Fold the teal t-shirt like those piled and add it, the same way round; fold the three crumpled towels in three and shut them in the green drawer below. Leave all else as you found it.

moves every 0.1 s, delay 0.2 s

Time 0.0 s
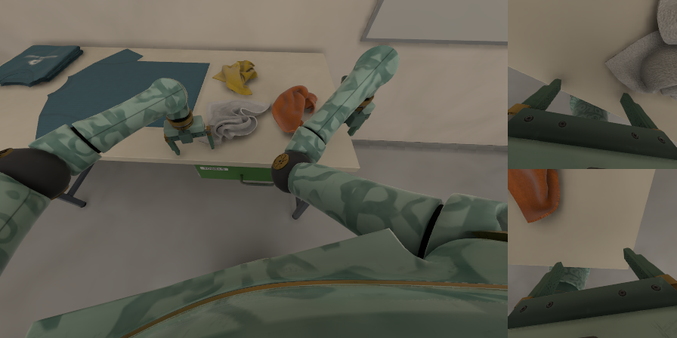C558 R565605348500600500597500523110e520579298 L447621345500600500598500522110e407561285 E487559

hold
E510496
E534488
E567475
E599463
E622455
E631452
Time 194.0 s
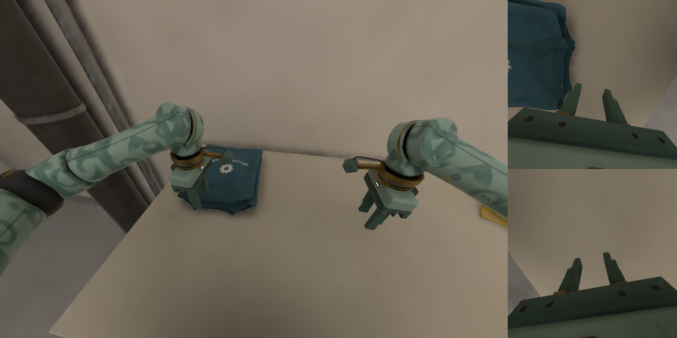C539 R570591313500600499520501598040e620558266 L463592328500600499479499402040e399556302 E507540

B492450497
B493448497
B492446497
B492444497
B492443497
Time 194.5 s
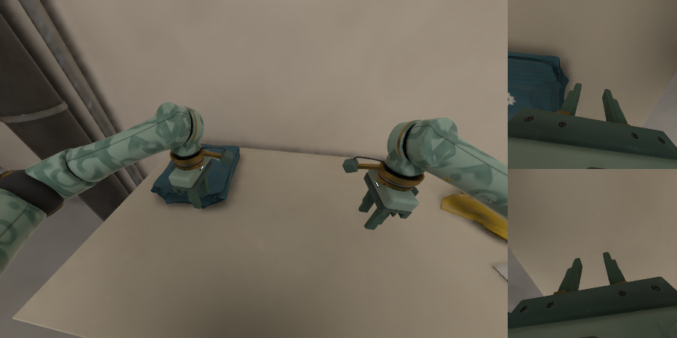C539 R570591313500600499520501598040e621558266 L464592328500600499479500402040e399556302 E507540

B491442497
B491442497
B491441497
B491440497
B491439496
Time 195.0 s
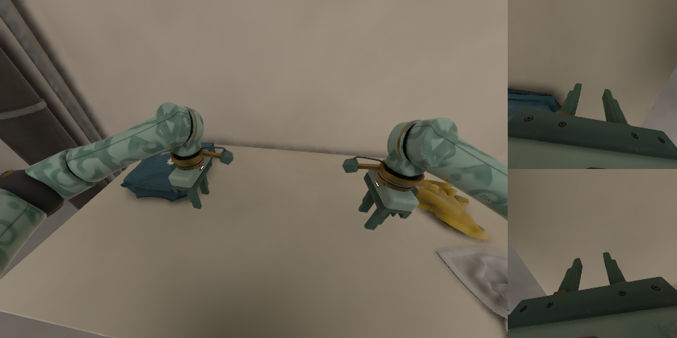C539 R570591313500600499520501598040e617558267 L463592328500600499479499402040e396556302 E507540

B491439496
B491439497
B491438497
B491439497
B491440496
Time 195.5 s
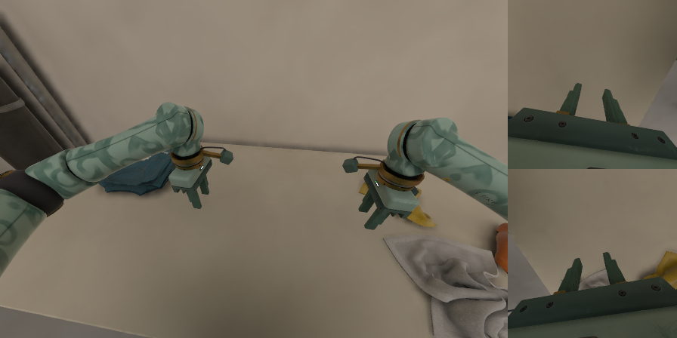C539 R570591313500600499520501598040e617558267 L464592328500600499479499402040e396556302 E507540

B491440496
B491441497
B491441497
B491443497
B492444497
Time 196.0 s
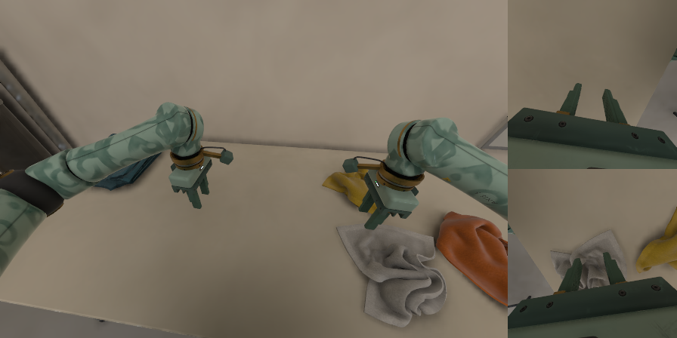C539 R570591313500600499520501598040e620558266 L463592328500600499479499402040e399556302 E507540

B492446497
B492447497
B492449497
B493451497
B493453497
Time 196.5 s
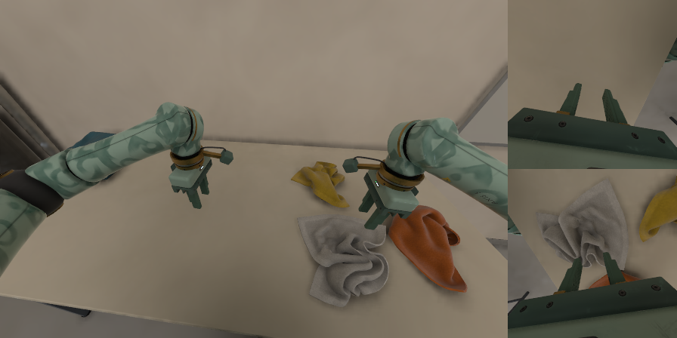C539 R570591313500600499520501598040e618558266 L463592328500600499479499402040e396556302 E507540

B494455498
B494457498
B494459498
B494462498
B495465498
